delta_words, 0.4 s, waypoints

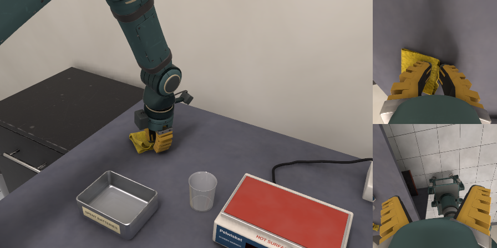R -14 275 -24, 0 100 0, -50 0 -87, 87. L -64 521 700, -8 99 13, 52 16 -84, 15. Camera 537, 1 56 83, 100 -2 0

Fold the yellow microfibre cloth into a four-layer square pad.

R right 0 L right 2 near 2 tipnear 1 tipright 1 close 10
